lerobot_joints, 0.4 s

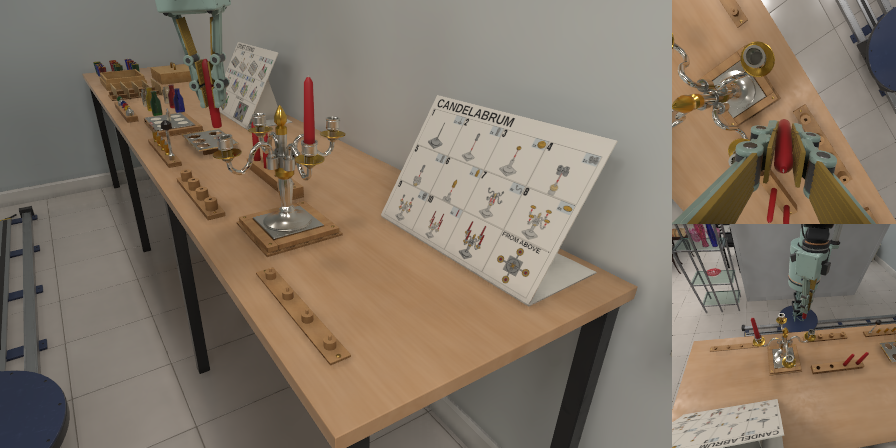R joints 16 33 116 4 29 111, 699 -183 294, 6 1 -100, -76 65 -4, 18. Torso joints 220. Base. Camera 420 -1202 507, 43 78 -45, 87 -49 -2
{"j1.pos": 16.2, "j2.pos": 32.9, "j3.pos": 115.5, "j4.pos": 3.6, "j5.pos": 28.5, "j6.pos": 111.3, "grip.pos": 10, "t1.pos": 219.8, "forward.pos": 0.0, "left.pos": 0.0, "turn_left.pos": 0.0}

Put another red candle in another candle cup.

{"j1.pos": 24.1, "j2.pos": 31.2, "j3.pos": 114.0, "j4.pos": 2.3, "j5.pos": 32.0, "j6.pos": 107.7, "grip.pos": 0, "t1.pos": 219.8, "forward.pos": 0.0, "left.pos": 0.0, "turn_left.pos": 0.0}
